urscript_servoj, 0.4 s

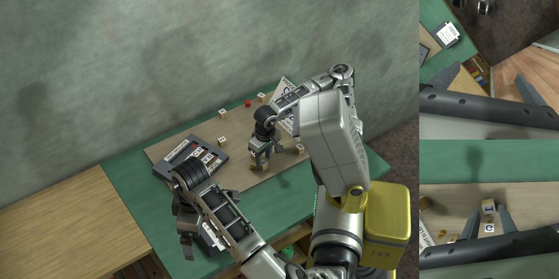R joints 104 89 -114 132 -97 82 -102, 296 -338 62, 0 0 -100, 56 83 0, 37. L joints -21 144 55 81 139 -110 37, 372 233 448, 0 0 -100, 0 100 0, 110. Torso joints 381. Base. Camera 160 836 1453, 18 -65 -74, -97 -23 -4
servoj([1.8083, 1.5514, -1.9876, 2.3040, -1.6899, 1.4348, -1.7825]) # right
rq_move(170) # right
servoj([-0.3739, 2.5164, 0.9557, 1.4213, 2.4316, -1.9212, 0.6492]) # left
rq_move(0) # left
set_torso([0.381])
set_base([0.000, 0.000, 0.0000])

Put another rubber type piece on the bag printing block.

servoj([1.7543, 1.5356, -2.0202, 2.2902, -1.7446, 1.3681, -1.7703]) # right
set_base([0.000, 0.000, -0.0003])
